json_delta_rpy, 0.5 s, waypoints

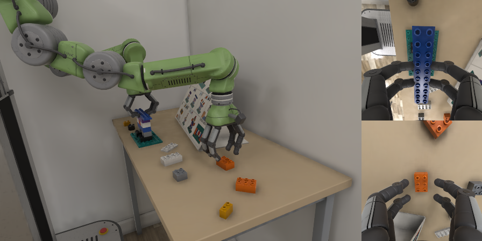R 540 -386 47, 0 0 -100, -99 -10 0, 50, tips 19 -33 146, 18 33 146, -18 33 147, -18 -33 146. L 384 -35 97, 1 -2 -100, 100 2 1, 26, tips 19 22 129, 18 -20 129, -18 -20 129, -18 22 129. Base. Camera 199 -948 363, 34 89 -31, 92 -38 -8

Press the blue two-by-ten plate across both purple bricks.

{"right": {"position": {"x": 2.2, "y": -0.8, "z": -1.5}, "rotation": {"roll": -0.1, "pitch": 0.2, "yaw": -0.3}, "thumb": {"thumb_x": 0.0, "thumb_y": -1.0, "thumb_z": -0.3}, "index": {"index_x": 0.0, "index_y": -0.1, "index_z": 0.1}, "middle": {"middle_x": 0.0, "middle_y": 0.7, "middle_z": -0.4}, "ring": {"ring_x": 0.0, "ring_y": -0.4, "ring_z": -0.3}}, "left": {"position": {"x": -1.7, "y": 1.5, "z": -0.5}, "rotation": {"roll": 1.3, "pitch": 0.6, "yaw": 0.4}, "grip": 0.22, "thumb": {"thumb_x": -0.3, "thumb_y": 0.5, "thumb_z": -0.4}, "index": {"index_x": 0.0, "index_y": 0.3, "index_z": 0.1}, "middle": {"middle_x": 0.0, "middle_y": 0.2, "middle_z": 0.1}, "ring": {"ring_x": 0.0, "ring_y": -0.3, "ring_z": 0.6}}, "base": {"forward": 0.3, "left": -0.6, "turn_left": 0.0}}
